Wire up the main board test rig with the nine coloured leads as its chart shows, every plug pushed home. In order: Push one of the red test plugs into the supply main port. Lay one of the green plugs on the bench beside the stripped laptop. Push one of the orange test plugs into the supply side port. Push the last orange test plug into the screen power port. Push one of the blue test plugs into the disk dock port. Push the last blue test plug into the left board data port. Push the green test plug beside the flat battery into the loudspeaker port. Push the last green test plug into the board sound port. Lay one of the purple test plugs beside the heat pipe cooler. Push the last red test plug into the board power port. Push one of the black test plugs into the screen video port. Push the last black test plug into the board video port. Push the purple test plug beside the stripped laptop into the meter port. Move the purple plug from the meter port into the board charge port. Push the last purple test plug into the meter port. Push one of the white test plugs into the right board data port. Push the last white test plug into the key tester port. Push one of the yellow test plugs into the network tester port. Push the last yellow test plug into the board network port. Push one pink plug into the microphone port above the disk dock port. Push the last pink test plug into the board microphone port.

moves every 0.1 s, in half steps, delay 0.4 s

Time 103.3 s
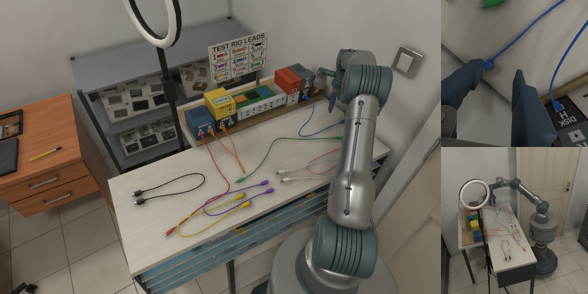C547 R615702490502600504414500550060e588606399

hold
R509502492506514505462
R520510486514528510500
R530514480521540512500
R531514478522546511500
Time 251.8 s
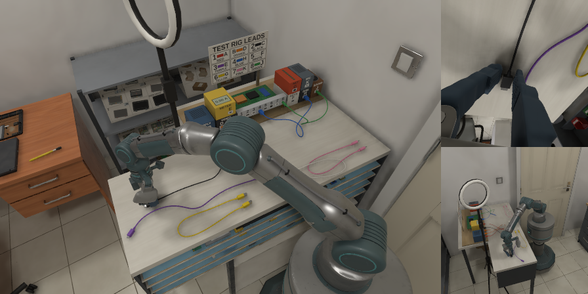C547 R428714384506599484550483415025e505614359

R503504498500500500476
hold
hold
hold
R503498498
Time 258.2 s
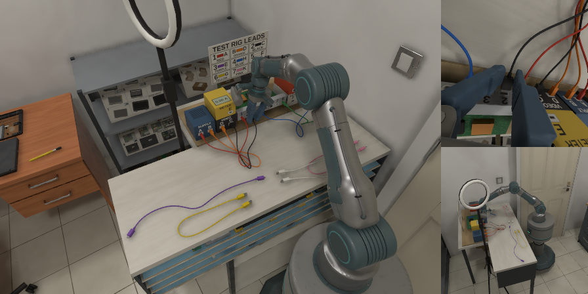C547 R522701478482598492411480458019e560603397

hold
R498496504499500506500
R496496505498500508500
R497498507503500498500
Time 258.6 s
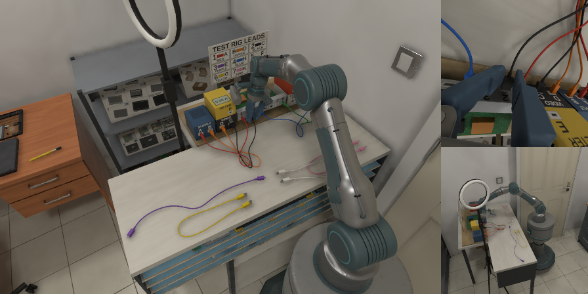C547 R522701479482598492411480459019e559605398

R499498506510500486500
R496498505506500491500
R496496505501500504500
hold
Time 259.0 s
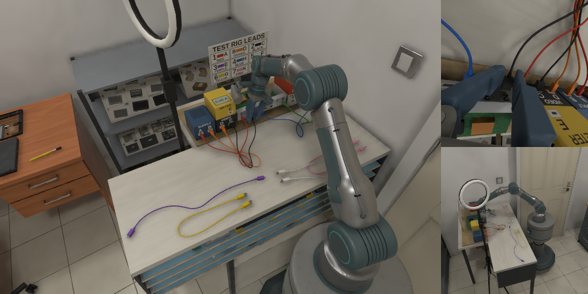C547 R522701479481598491411479459019e559605399

R498496504501500504500
hold
hold
R497498507
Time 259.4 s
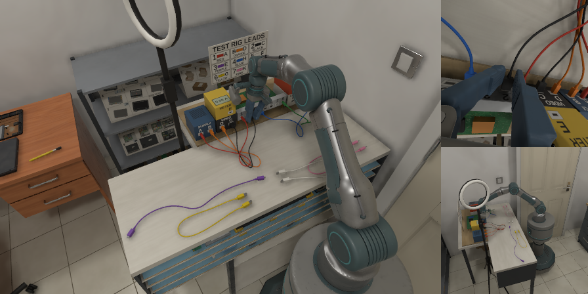C547 R521701479483598492411481459019e559605399

R496498508
R495498511
R494498512
R495498511
hold
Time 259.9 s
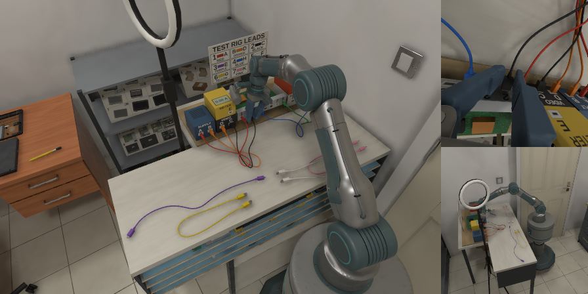C547 R521701479482598491411480459019e559606399

hold
R498498501
R501498497
hold
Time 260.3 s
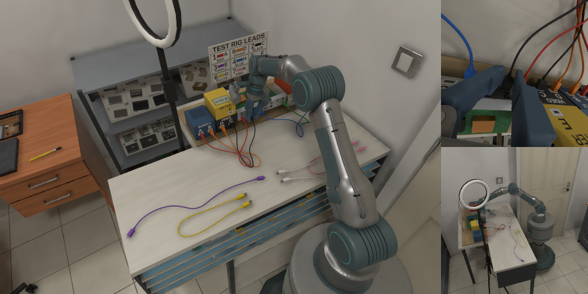C547 R521701480482598491411480459019e559607400

hold
R501496497500500500511
hold
hold
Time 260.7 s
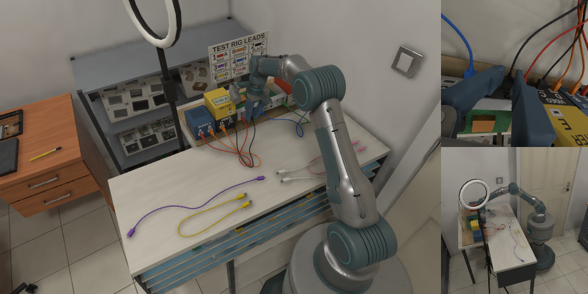C547 R521701480482598492411480459019e559606399

hold
R501496497
R502486499
R503474501
R506460501
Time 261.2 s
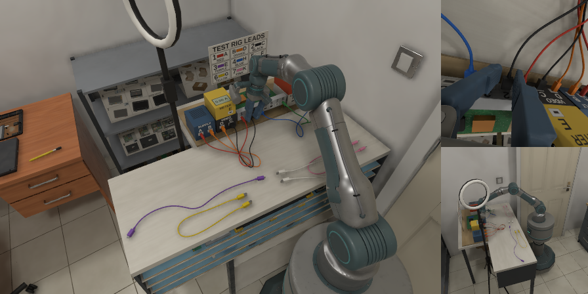C547 R521701480482598492411480459030e559605399

R510452493
R523454462
R535464435
R529478446
